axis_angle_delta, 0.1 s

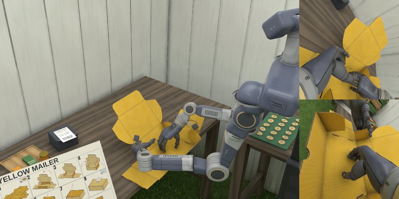R 502 76 817, 2 0 -100, 46 89 1, 54, tips 15 12 124, 22 80 125, 4 82 125, -12 82 122, -27 84 109. L 562 198 904, 17 -98 -11, -86 -21 46, 46, tips 15 -5 124, 17 -88 126, 6 -44 74, -10 -40 66, -22 -39 60. Base. Camera -271 1228 1904, 54 -68 -50, -78 -62 0

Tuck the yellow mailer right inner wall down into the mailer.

right position: -0.8 -0.2 -2.0; rotation: 0.18 0.98 0.09 1.0; gripper: 5.0; thumb: 0.8 0.3 0.1; index: 0.0 -0.2 0.0; middle: -0.1 0.0 0.0; ring: 0.0 0.0 0.0; little: 0.0 0.0 0.0
left position: -2.2 -0.1 -0.4; rotation: -0.06 -1.00 0.00 2.1; gripper: 4.6; thumb: 0.1 0.0 0.0; index: -0.3 0.0 0.0; middle: 0.0 0.1 0.0; ring: 0.0 -0.1 0.0; little: 0.0 -0.1 0.0
